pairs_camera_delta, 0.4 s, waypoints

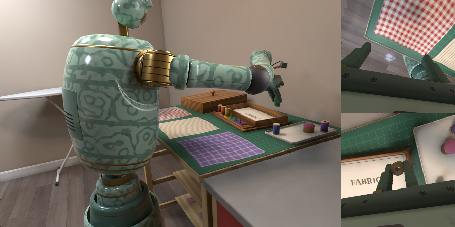R 485 -63 1086, 48 81 34, 32 20 -93, 23. L -144 -153 1418, 8 96 26, 59 17 -79, 110. Base. Camera 1164, -8 -96 -26

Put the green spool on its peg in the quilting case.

R: position x=-141 y=-8 z=+75 rotation rx=+0.4 ry=+3.3 rz=+0.5 grip=-4 | L: position x=+0 y=+0 z=+0 rotation rx=+0.0 ry=+0.0 rz=-0.1
